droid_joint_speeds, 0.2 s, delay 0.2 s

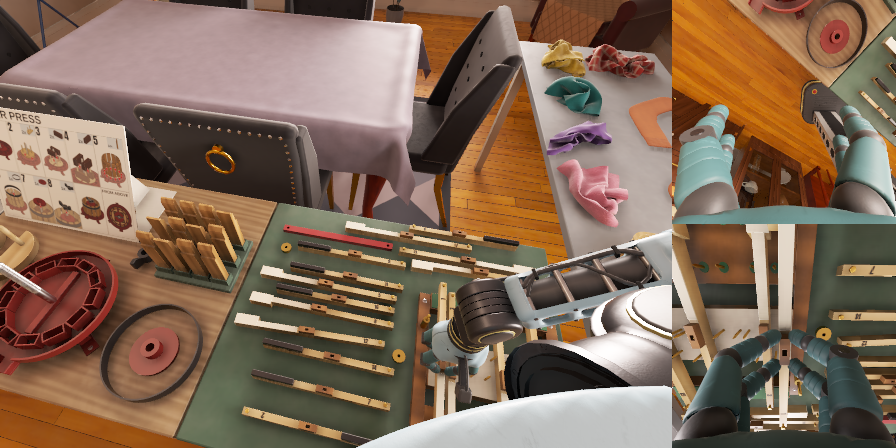R joints 48 88 -107 141 37 -59 15, 198 -284 96, 1 0 -100, 58 81 0, 7, tips 19 -10 131, 19 13 131, -19 12 131, -19 -11 130. L joints 114 98 -99 124 -85 104 -64, 339 408 371, 0 0 -100, 0 -100 0, 112, tips 19 66 131, 19 -66 131, -19 -66 131, -19 66 131. Torso joints 837. Base. Camera 120 -30 730, 56 -25 -79, -41 -91 0

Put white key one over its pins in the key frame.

[-0.01, -0.03, 0.00, -0.02, -0.01, 0.00, 0.02, 1.00, 0.000, 0.000, 0.000, 0.000, 0.000, 0.000, 0.000, 0.000, 0.000, 0.000, 0.000, 0.000, 0.00, 0.00, 0.00, 0.00, 0.00, 0.00, 0.00, 0.00, 0.000, 0.000, 0.000, 0.000, 0.000, 0.000, 0.000, 0.000, 0.000, 0.000, 0.000, 0.000, 0.000, 0.000, 0.000, 0.00]
